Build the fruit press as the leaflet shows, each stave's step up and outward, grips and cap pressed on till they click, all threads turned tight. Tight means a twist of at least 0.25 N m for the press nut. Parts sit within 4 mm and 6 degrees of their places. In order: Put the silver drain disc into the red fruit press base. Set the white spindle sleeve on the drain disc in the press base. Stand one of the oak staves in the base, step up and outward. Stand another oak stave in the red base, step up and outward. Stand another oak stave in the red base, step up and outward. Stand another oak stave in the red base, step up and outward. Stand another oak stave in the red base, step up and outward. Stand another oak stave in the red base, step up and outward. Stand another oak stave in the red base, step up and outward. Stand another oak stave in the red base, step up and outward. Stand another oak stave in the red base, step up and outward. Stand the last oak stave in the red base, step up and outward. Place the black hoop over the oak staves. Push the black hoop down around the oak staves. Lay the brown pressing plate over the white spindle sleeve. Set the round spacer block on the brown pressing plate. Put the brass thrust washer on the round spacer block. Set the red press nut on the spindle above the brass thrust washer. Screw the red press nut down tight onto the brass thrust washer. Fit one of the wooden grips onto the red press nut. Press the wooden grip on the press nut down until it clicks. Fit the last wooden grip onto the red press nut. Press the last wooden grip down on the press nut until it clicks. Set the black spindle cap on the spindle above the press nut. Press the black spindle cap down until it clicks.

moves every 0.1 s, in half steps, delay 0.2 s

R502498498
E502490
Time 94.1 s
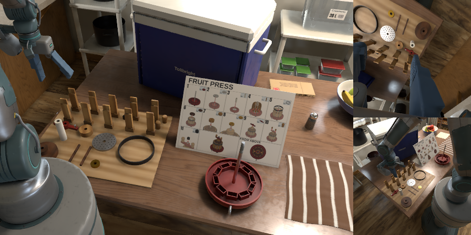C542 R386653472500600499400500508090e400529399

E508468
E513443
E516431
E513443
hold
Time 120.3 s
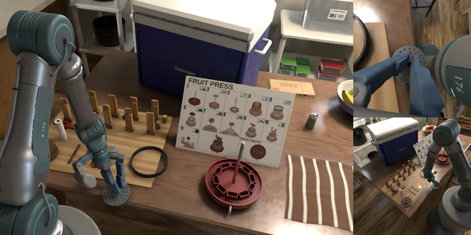C542 R452724406531590470442493419009e427575403

hold
hold
R499498498
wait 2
R500514500
R501530502
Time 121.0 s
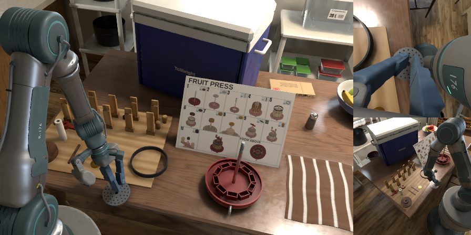C542 R453721405531590470442493419009e426572398

R501534502
R499526503
R500518500
R499514498
R499508498
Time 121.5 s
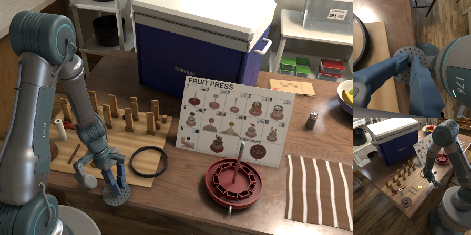C542 R453727406531590470442493419009e428576404

hold
R498508497
R496508493
hold
R497506492
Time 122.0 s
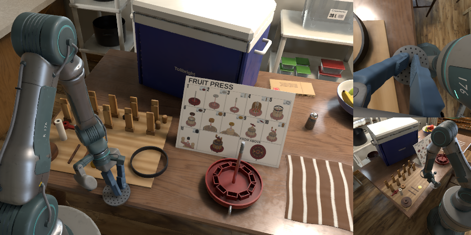C542 R453728406531590470442493419009e428577406

R498490494
R498470494
R499460496
R501462497
R499478498
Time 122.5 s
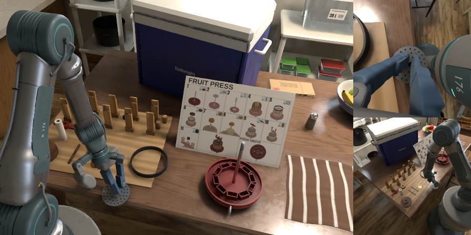C542 R452725405531590470442493419009e427575403

hold
R499498498
hold
hold
hold
hold
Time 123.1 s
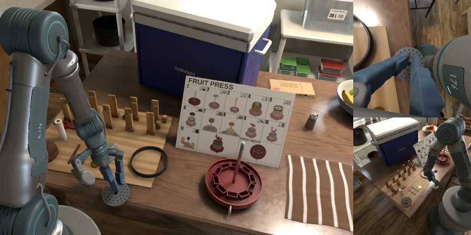C542 R452721405531590470442493419009e426572398

hold
R500514500
R500530500
R500534500
R500526500
R500518500
R499514498
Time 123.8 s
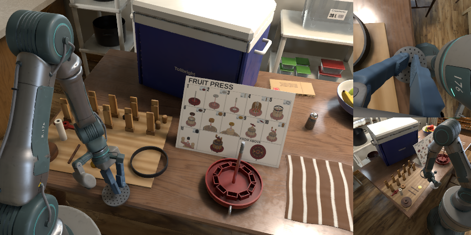C542 R453726405531590470442493419009e427575403

hold
hold
R499508498
R498508497
hold
R498506497
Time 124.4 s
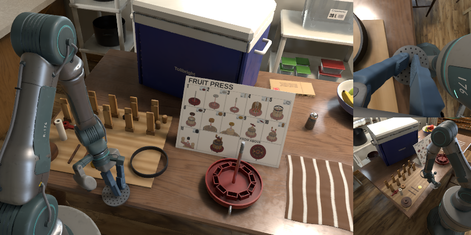C542 R452728406531590470442493419009e428577406

R498490497
R498470497
R499460496
R499462496
R499478498
hold
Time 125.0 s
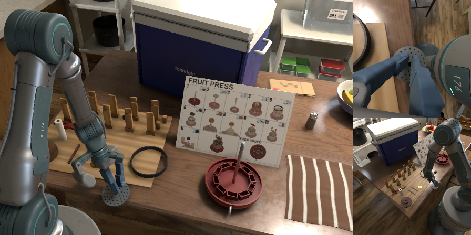C542 R452724405531590470442493419009e427573401

hold
hold
hold
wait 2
R501514497
R502528499
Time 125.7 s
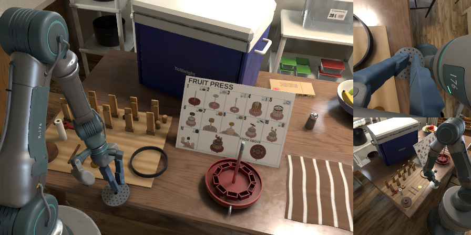C542 R452721405531590470442493419009e426572398

R502532499
R500524500
R499518498
R499514498
hold
